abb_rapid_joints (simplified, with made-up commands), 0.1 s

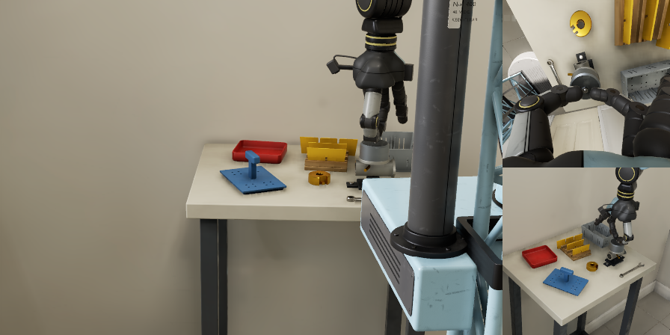R joints 0 27 13 115 -9 39 43, 633 107 962, 0 0 -100, 91 -42 0, 10, tips 0 -18 158, 30 124 157, 0 16 160, -30 125 156. Torso joints 504. Camera -935 483 1426, 95 -8 -31, -8 -100 1
MoveAbsJ [0.4,27.1,13.3,114.8,-9.1,39.3,43.5], v10, fine, tool0;
g_MoveTo 10.3;
Set_thumb [0.0,-17.8,157.6];
Set_index [30.3,124.5,157.1];
Set_middle [0.0,15.8,159.7];
Set_ring [-30.3,125.2,156.3];
Set_torso [503.9];

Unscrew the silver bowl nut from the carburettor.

MoveAbsJ [-4.8,26.6,6.9,115.0,-4.4,38.8,63.7], v300, fine, tool0;
g_MoveTo 10.6;
Set_thumb [0.0,-17.9,157.6];
Set_index [30.3,125.5,156.7];
Set_middle [0.0,16.0,159.6];
Set_ring [-30.3,124.3,156.4];
